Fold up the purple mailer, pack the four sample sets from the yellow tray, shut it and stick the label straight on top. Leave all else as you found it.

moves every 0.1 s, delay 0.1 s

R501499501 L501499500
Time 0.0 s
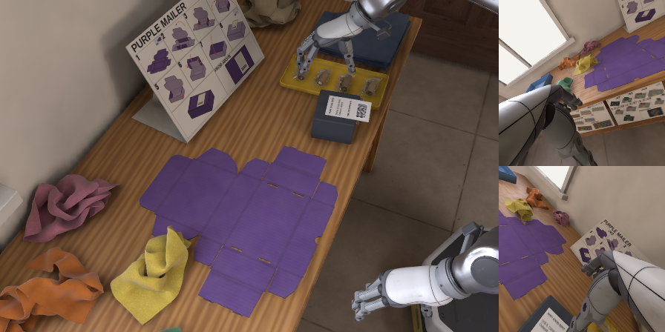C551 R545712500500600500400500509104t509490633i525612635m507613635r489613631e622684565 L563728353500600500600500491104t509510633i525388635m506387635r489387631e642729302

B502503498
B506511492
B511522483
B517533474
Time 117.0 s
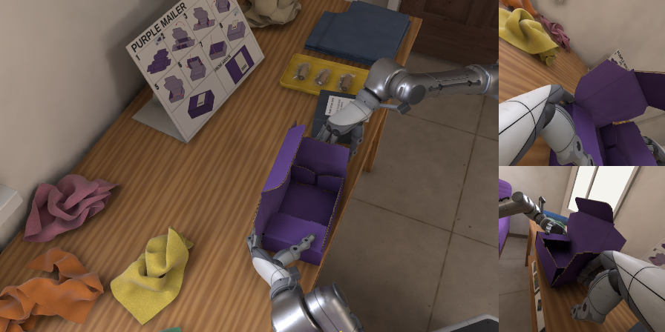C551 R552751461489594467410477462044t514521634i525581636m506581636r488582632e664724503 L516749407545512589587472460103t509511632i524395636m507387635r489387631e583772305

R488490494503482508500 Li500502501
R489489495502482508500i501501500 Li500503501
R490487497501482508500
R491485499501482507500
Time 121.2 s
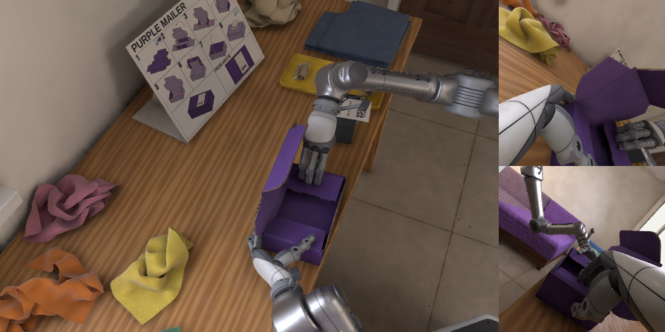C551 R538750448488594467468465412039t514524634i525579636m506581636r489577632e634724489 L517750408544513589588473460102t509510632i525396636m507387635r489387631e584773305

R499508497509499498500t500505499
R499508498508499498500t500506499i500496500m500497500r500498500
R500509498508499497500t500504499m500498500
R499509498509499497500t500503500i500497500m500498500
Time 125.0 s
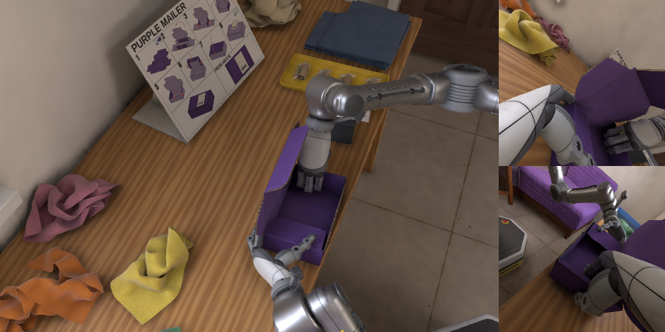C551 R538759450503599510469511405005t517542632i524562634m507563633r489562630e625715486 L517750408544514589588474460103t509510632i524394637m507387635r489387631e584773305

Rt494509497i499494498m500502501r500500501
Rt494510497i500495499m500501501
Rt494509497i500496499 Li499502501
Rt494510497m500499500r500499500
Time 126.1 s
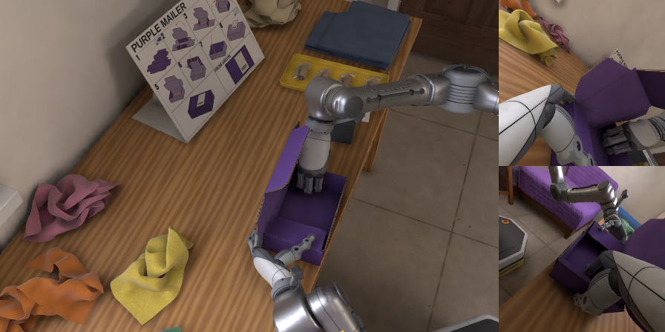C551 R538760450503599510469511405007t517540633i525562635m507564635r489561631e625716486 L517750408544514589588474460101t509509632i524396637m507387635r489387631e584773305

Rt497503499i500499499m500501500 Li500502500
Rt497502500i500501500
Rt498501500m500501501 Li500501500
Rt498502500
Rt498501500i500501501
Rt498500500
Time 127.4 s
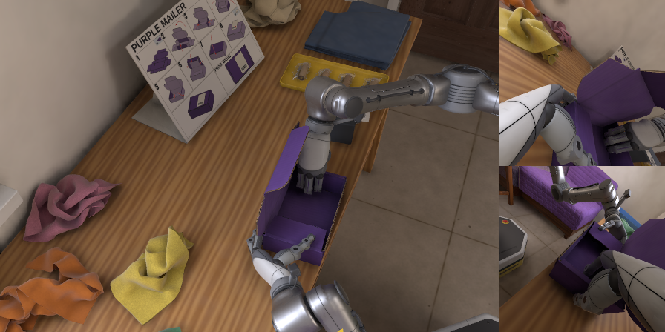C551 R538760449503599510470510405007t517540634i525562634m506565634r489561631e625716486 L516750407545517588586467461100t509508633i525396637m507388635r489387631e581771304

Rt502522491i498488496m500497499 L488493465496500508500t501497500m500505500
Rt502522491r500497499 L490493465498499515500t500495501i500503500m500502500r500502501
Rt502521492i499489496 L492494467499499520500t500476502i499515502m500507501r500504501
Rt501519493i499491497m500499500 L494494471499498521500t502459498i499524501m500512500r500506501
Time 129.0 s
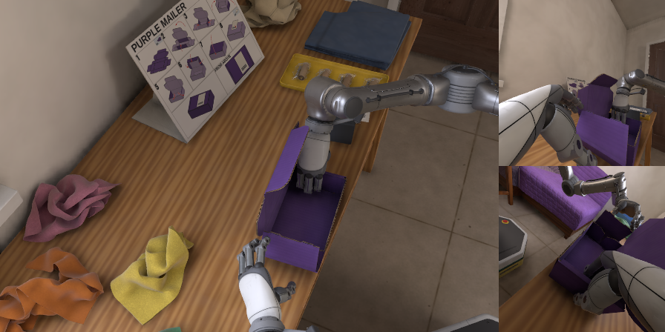C551 R538760449503599510469511405005t517540634i524561634m507562634r489560631e626716486 L512739381536554576554554436089t510502634i525396636m507397636r489396631e574761283

Rt499507498 L507490503502515523500
Rt499506498i500498499m500501500 L507490503502515523500
Rt499504499i500499500m500502500 L508489503502515523500
Rt499503499i500500501 L508489503501515523500
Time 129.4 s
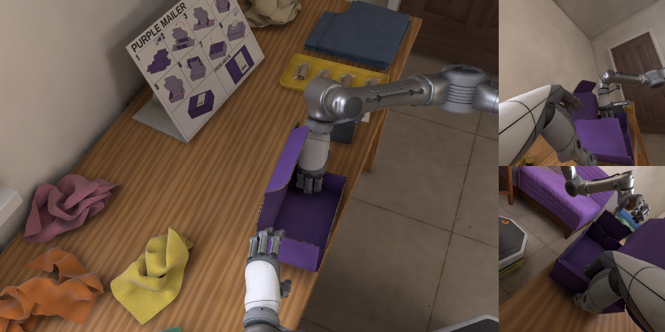C551 R538760449503599510470511405006t517539634i525561634m507563634r489560631e626716486 L514735382533561572525568431089t510502634i525396636m507397636r489396631e568757287

Rt499505498i500499500 L508489503501516523500
Rt499507498 L507491503502515522500
Rt499506498m500499500 L505493502501510514500
Rt500510497i499497499
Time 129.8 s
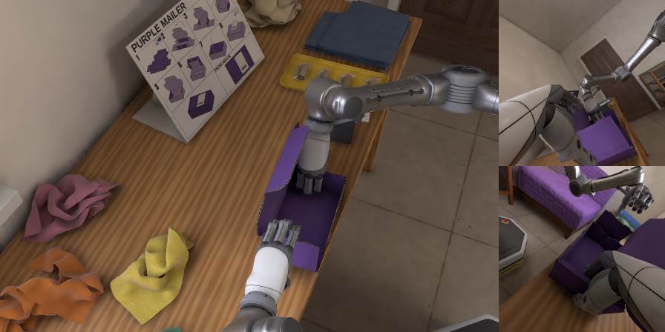C551 R538760449503599510470511405008t517539634i525561634m507565634r489560631e626716486 L517731383525570567482571432089t510502634i525396636m507397636r489396631e562752291

Rt500513496i499495498m500498499r500498499
Rt500512496 L501500500500500500500
Rt500512497
Rt500512496
Rt500512496i499494498
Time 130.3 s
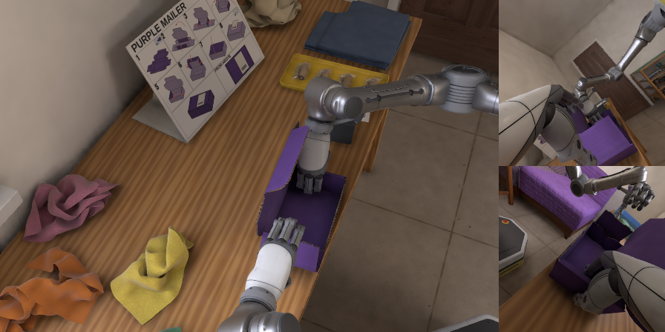C551 R538760449503599510470511405006t517540634i524561634m507563634r489560631e626716486 L517731383524571566476571433089t510502634i525396636m507397636r489396631e561751291

Rt499511496i499495498
Rt499510497i500495499 L500499500
Rt499510497 L500500501
Rt499510497
Rt499510497i499496499
Rt499508497i499497499
Rt499507498m500501501r500499499
Rt499506498i500498499 L501503506
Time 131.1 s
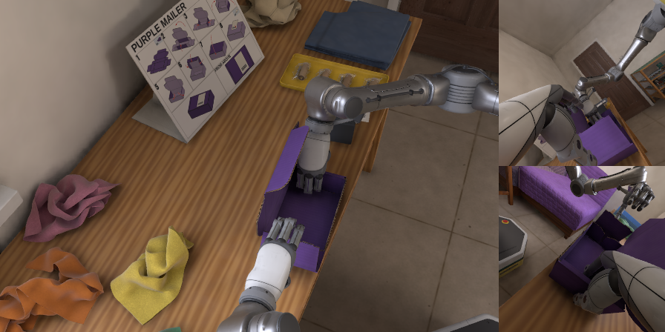C551 R538760449503599510470511405006t517539634i524561634m507563634r489560631e626716486 L517731383524571566476571433089t510502634i525396636m507397636r489396631e561751292

Rt499507498r500499500 L502512519
Rt499507498r499500500 L504523527
Rt499508498i500497500r500499500 L505532523
Rt499509498 L506532518
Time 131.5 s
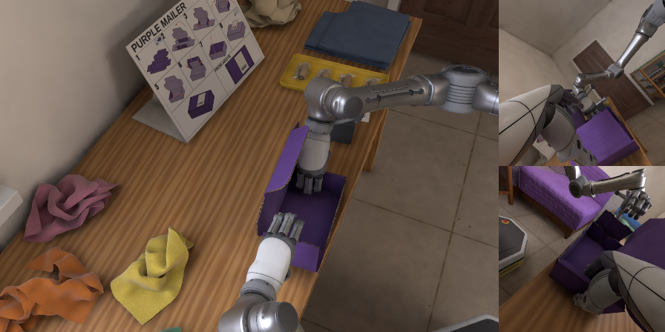C551 R538760449503599510470511405007t517539634i525561634m507563634r488560631e626716486 L518738390524571566476571433089t510502634i525396636m507397636r489396631e562753296

Rt499509497i499496499m500499500 L508520519
Rt499507498i500498499 L508505522
Rt498505498i500499499m500501500 L508494522
Rt499503499i500499500 L507489518i500503500m500502500r500503500
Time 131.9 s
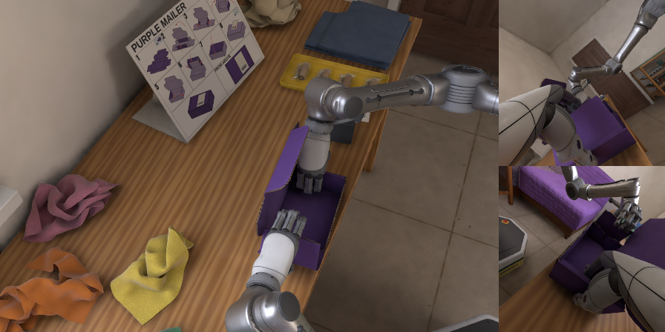C551 R538760449503599510469511405006t517539634i525561634m507563634r489560631e626716486 L520744398524571566476571433090t510502634i525396636m507397636r489396631e565757300

Rt499502499i500500501 L507490514i500506500m500506500r500507500
Rt499506498i500498500 L505493511i500509500m500509500r500510500
Rt500510497i500498499m500499500 L503497507501500500500i500510500m500510500r500510500
Rt500510497 L501499504i500499500m500501500r500504500
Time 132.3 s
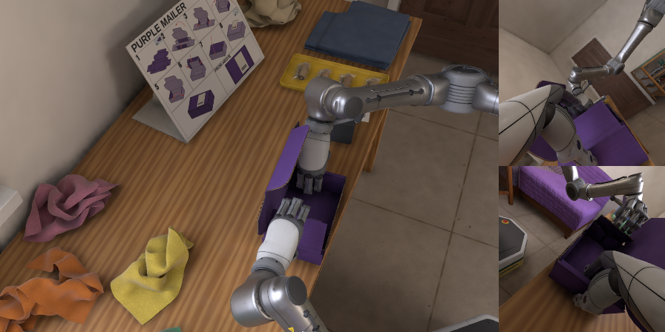C551 R538760449503599510470511405008t517538634i525560634m507564634r489560631e626716486 L523741404524571566476570433083t510503634i525405636m506404636r489405631e564756304

Rt500510497i499497499 Lt500491501i500500501m500498499
Rt500511497i499496499r500498499 L500501499t500491501i500499500
Rt499511497m500499500 L499502498501500500500t500491501i500504500m500501500r500502500
Rt499510497 L499503497t500494500r500502500
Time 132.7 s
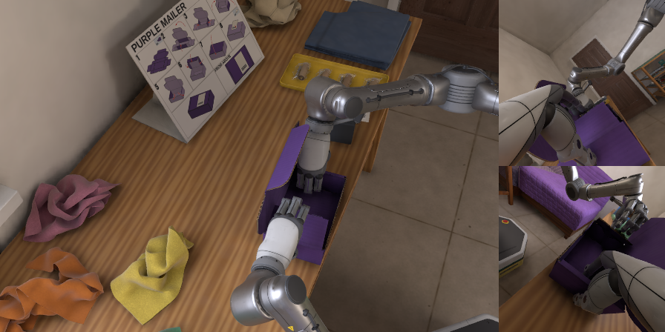C551 R538760449503599510470511405006t517539634i524561634m507563634r489560631e626716486 L522742404524570567476571434077t511498634i525406636m506404635r489407631e564756304

Rt499508498i500497500r500499500 L499502498t500495500m500502500r500502500
Rt499506498i500498500m500501500 L499502498t500495500i500502500m500502500r500502500
Rt499504498i500499500m500502500 L499502498501500500500t500495500i500503500m500503500r500503500
Rt499503499i500501500 L499502497t500495500m500503500r500503500
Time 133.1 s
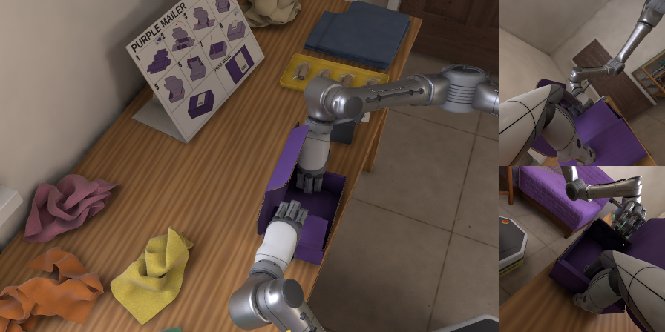C551 R538760449503599510470511405007t517539634i524560635m507563634r489560631e626716486 L522743403524570567476572434069t511493634i525409636m506407635r489410631e564757304

Rt499503499 L499502498t500495500i500503500m500503500r500503500
Rt499507498i500499500 L499502499498500500500t500495500i500504500m500504500r500504500
Rt500512497i500497500m500498500r500498499 L500503500494500501500t500495500m500504500
Rt500515495i499495498m500497499 L501503501491500503500t500495499i500504499m500504499r500504500
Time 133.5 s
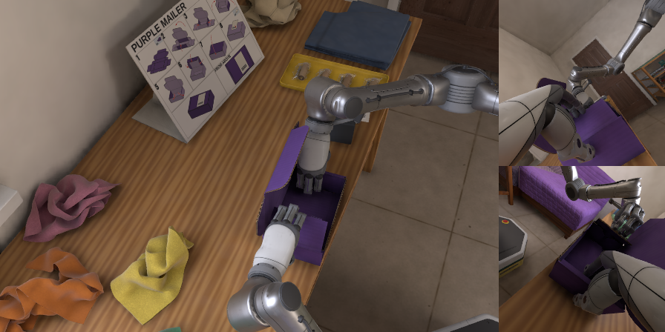C551 R538760449503599510470511405007t517539634i524560634m507564634r489560631e626716486 L521744402524570567476571434060t512489635i525413636m506411635r489415631e564757304

Rt500514495i499495498 L501503501490500504500t500495499i500505499m500505499r500504500
Rt499509497i500497499m500501500 L502504501490500504500t500495499i500505499m500505500r500505500
Rt499507498i500497500r500499499 L502504501490500504500t500495500i500505500m500505501r500505500
Rt499507498i500498500 L502505502488500504500t500494500i500505500m500505500
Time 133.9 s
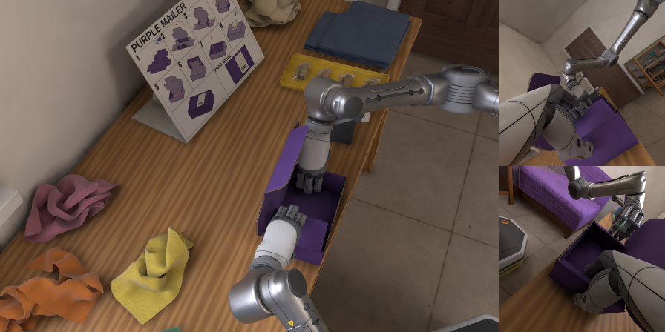C551 R538760449503599510470511405006t517539634i525561634m507563634r489560631e626716486 L521746402520580556473560425049t513483634i525419635m506417635r489420631e561754303

Rt499507498 L501506502485500505500t500495500i500505500m500505500r500504500
Rt499506499i500499500r499500500 L501506503483500506500t500495500i500504500m500505500r500505500
Rt499505499m500501501 L502507503482500506500t500496500i500504500m500505500r500505500
Rt499504499i500501500 L502508503484500506500t500496499i500504499m500505499
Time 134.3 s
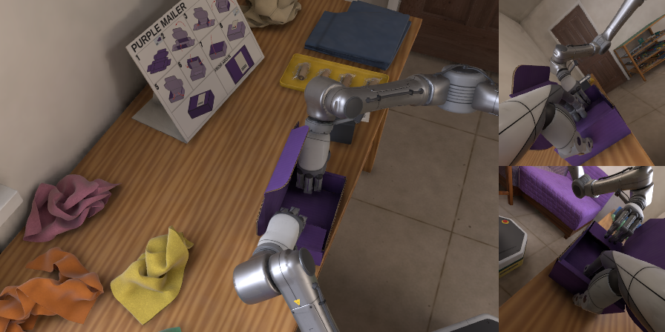C551 R538760449503599510469511405007t517539634i525560635m507563634r488560631e626716486 L521749402514591538469541414038t514477634i525424635m506421635r489426631e557748303

Rt499503499r501500500 L501510502487501505500t500497499r500503500
Rt499502499m500501500 L501510501490501504500t500498500i500502500
Rt499502499 L501510501491501503500t500497500i500503500m500503500
Rt499503499 L501509501491501503500t500497500m500503500
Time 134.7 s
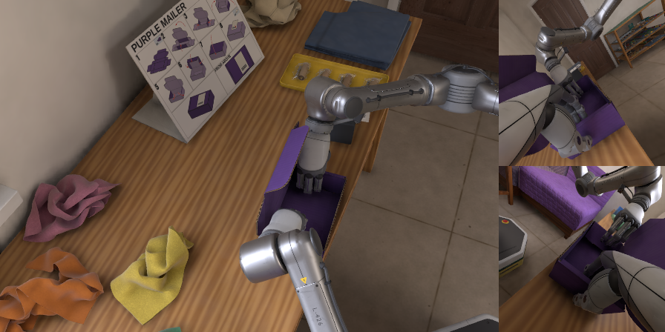C551 R538760449503599510470511405008t517538634i524561634m507564634r489560631e626716486 L521753403508597522466523409032t515474633i525427635m506426634r489429631e553743305

Rt500507498i500499500 L501509501490501504500t500497500i500504500m500503500
Rt500511497i500496500m500499500 L501508502490501504500t500497500m500503500
Rt500512496i500496499 L501507502490501504500t500497500i499504500m500503500
Rt500510497m500498500 L501506502489501504500t500495499i499505499m500503500r500501500
